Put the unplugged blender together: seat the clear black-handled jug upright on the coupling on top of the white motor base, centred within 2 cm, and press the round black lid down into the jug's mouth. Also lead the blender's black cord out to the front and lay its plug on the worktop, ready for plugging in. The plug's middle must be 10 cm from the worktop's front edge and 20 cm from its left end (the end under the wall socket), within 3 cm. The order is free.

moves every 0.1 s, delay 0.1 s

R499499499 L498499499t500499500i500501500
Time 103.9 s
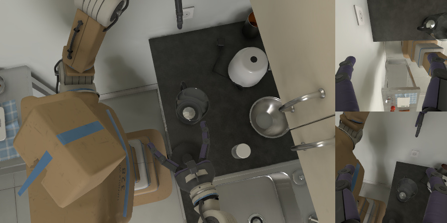C577 R503673273467541585593498537126t500426646i500574647e506655157 L502696385500600500521500402126t500575646i500426647e458634345

L501503500500500499500t500488500i500512500
L504509501501501497500
L511520503503502493500t500489500i500511500
L519532505504502490500t500493500i500510500
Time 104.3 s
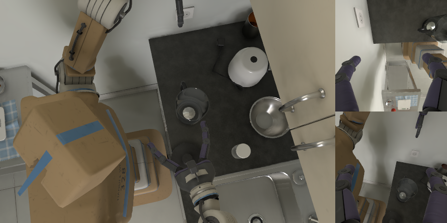C577 R503673273467541585593498537126t500426646i500574647e506656157 L504699386503600501520500402110t500564646i500437647e460634344

L526542508506503487500t500494500i500511500
L530548510507505485500t500495500i500511500
L532553511508505485500t500494500i500511500e530526490
L533555512508505485500t500493500i500511500e528528497
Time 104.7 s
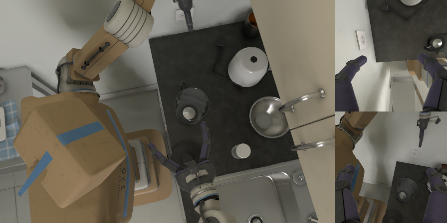C577 R504673273467541585593498537126t500426646i500574647e506655157 L516718389521597507515504401090t500556646i500449647e473642336

L533555512508505485500t500493500i500511500e527532503
L533555512508505486500t500492500i500504500e526536507
L533556512508505487500t500492500i500505500e524540511
L533556512508505487500t500492500i500504500
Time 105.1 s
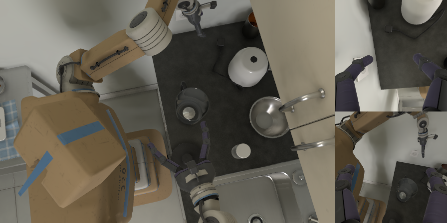C577 R503673273467541585593498537126t500426646i500574647e506656157 L531742395540591515509512401071t500547646i500459647e484654337

L532556512508505488500t500492500e523553511
L531556512508505489500t500497499i500511498e519557510
L531557512507504489500t500484497i500528493e514563508
L530558513507504489500t500499500i500499500e509570509
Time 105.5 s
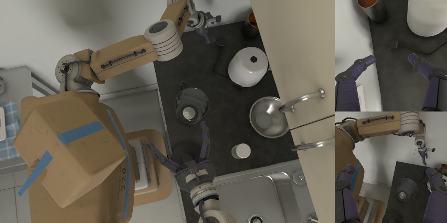C577 R503673273467541585593498537126t500426646i500574647e506655157 L546766400554582520504522402056t500539646i500466646e493675342

L528554511507504490500e503567508
L524548509506503492500e496560509
L517537508505502494500e493550510
L511525505504502495500e492535509
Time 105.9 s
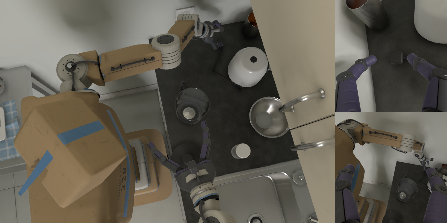C577 R503673273467541585593498537126t500426646i500574647e506655157 L558788405564573524502529404056t500538646i500464647e494701346

L506513502e494520508
hold
L499499500
hold
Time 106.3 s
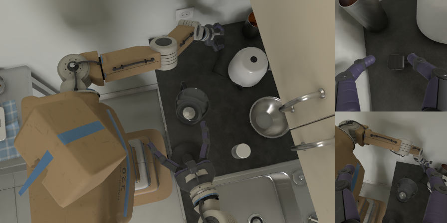C577 R503673273467541585593498537126t500426646i500574647e506656157 L560793407566571525501532405058t500538646i500463647e492710348

hold
hold
hold
L497497498
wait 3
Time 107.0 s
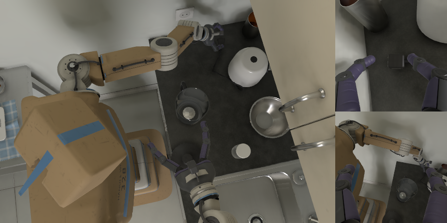C577 R503673273467541585593498537126t500426646i500574647e506656157 L560793406566570525502532405058t500538646i500463647e492710348

hold
L499498500e499507499
Le499515491
Le498522486
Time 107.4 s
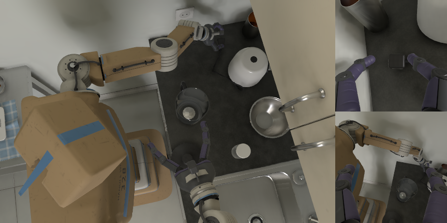C577 R503673273467541585593498537126t500426646i500574647e506656157 L560793407566571525502532405058t500538646i500463647e492711347

Le496525485
R498499499 Le494526487
Le493526489
Le491526491
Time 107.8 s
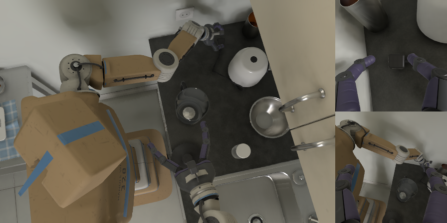C577 R503673273467541585593498537126t500426646i500574647e506655157 L560793406566571524501531405058t500538646i500463647e491720341

L498498500e489526493
Le487525496
Le486525499
Le484524502
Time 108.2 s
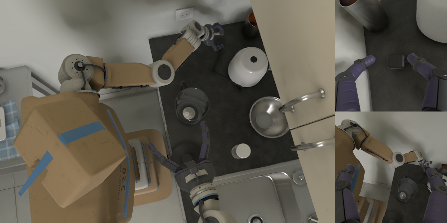C577 R503673273467541585593498537126t500426646i500574647e506655157 L560793406566571524501531405058t500538646i500463647e487731338

Le483523505
L499498500e482520507
Le481519510
Le481517513
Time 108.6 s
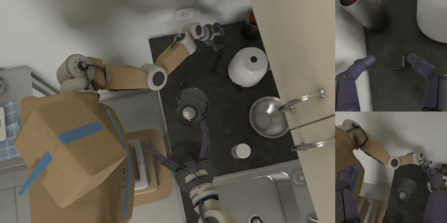C577 R503673273467541585593498537126t500426646i500574647e506655157 L560793406566571525501532405058t500538646i500463647e480741339

Le481514516
Le486508514
hold
hold
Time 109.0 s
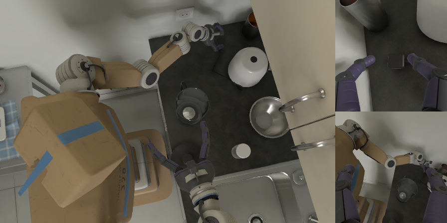C577 R503673273467541585593498537126t500426646i500574647e506655157 L560793406566571525501532405058t500538646i500463647e473747344

L499498499
hold
hold
L497500500499501500500
L496503501497503501500
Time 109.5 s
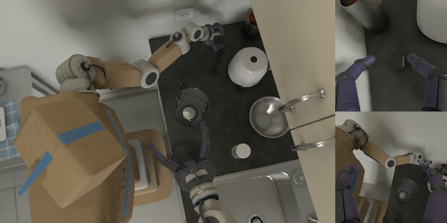C577 R503673273467541585593498537126t500426646i500574647e506655157 L560793406566571525502532405058t500538646i500463647e472747344

L495507502496505501500
L494511502496505502500
L494515501496504502500
L496516500497503501500
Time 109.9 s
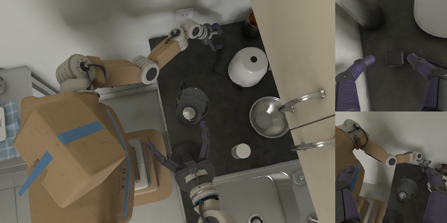C577 R503673273467541585593498537126t500426646i500574647e506655157 L559797407566573518496527404058t500538646i500463647e472746348

L498515499
L498512500500501500500
L498508499
L498504499
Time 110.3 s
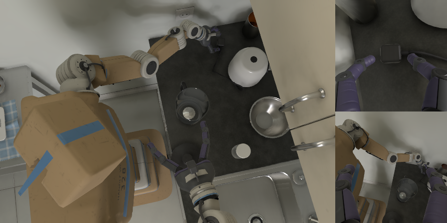C577 R503673273467541585593498537126t500426646i500574647e506655157 L558804407566574514492524403058t500538646i500463647e472743353

L498501499
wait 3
L499498498
Lt500494500i500506500
Lt500488500i500512500
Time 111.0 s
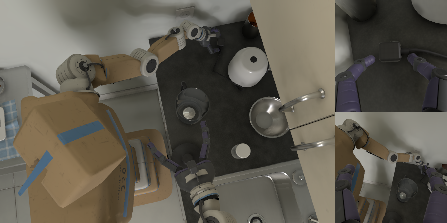C577 R503673273467541585593498537126t500426646i500574647e506655157 L558806407566574514492525403058t500538646i500463647e472743354

Lt500488500i500512500
Lt500487500i500512500
Lt500487500i500512500
Lt500495498i500507498
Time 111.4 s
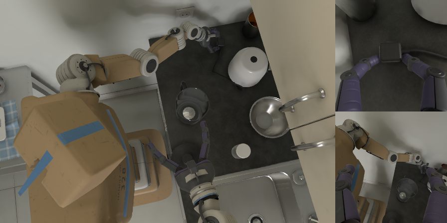C577 R503673273467541585593498537126t500426646i500574647e506655157 L558806407566574514492525403037t500526647i500473647e472743354

Lt500488495i500522492
Lt500480490i500535483
Lt500477490i500536483
Lt500475490i500536484
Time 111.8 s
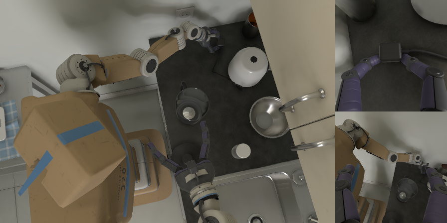C577 R503673273467541585593498537126t500426646i500574647e506655157 L558806407566574514492525403034t500525646i500474647e472743354

hold
hold
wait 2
L498496498
hold
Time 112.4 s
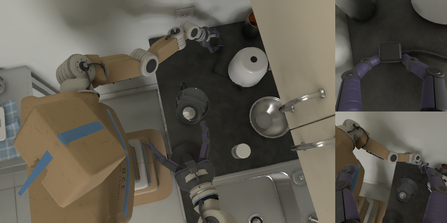C577 R503673273467541585593498537126t500426646i500574647e506655157 L558806407566574514492525403033t500525646i500475646e472743354

hold
hold
L496494499500499501500
L492491499
